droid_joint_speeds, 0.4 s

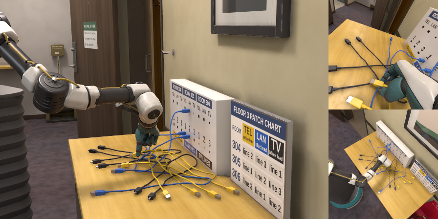R joints 5 54 77 91 -73 -51, 384 -467 39, -14 19 -97, 78 62 1, 2, tips 15 35 124, 16 58 125, 6 44 68, -10 40 60, -21 40 54. Torso joints 444. Base. Camera -635 -1648 496, 68 70 -19, 71 -70 -2

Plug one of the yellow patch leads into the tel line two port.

[-0.26, 0.15, 0.32, -0.07, 0.54, 0.81, 1.00, 0.000, 0.000, 0.000, 0.000, 0.000, 0.000, 0.000, 0.000, -0.007, 0.000, 0.002, -0.003, -0.001, 0.003, -0.005, 0.000, 0.000, 0.000, 0.000]
